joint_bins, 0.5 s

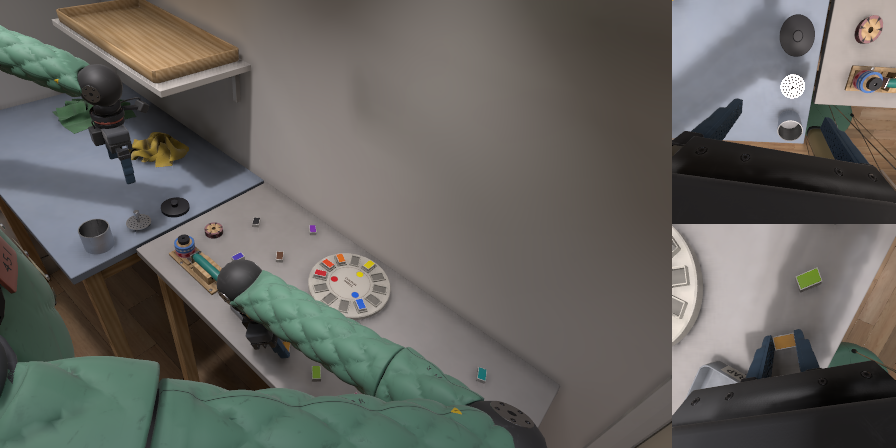R joints 67 30 -109 125 -139 99 -35, 513 -63 21, 31 -29 -91, -68 -73 0, 29. L joints 73 101 -96 139 -106 73 -139, 398 502 184, 0 0 -100, 0 -100 0, 110. Torso joints 786. Camera 209 -487 853, 51 54 -67, 78 -61 10

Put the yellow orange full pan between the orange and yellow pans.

137 128 137 131 142 134 125 45 128 128 128 128 128 128 128 255 128
